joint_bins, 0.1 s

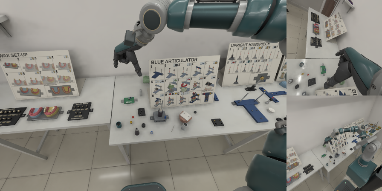R joints 123 36 -109 103 111 -49 8, 520 17 331, 0 0 -100, 56 83 0, 72, tips 15 -12 123, 15 105 124, 6 44 74, -10 40 66, -21 40 59. Torso joints 651. Base. Head -6 49. Camera 131 -10 609, 65 -6 -75, -10 -100 0

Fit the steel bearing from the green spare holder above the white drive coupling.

128 128 128 128 127 128 128 189 128 128 128 128 128 128 128 128 128 128 128 128 128 128 128 122 128 128 128 128 128
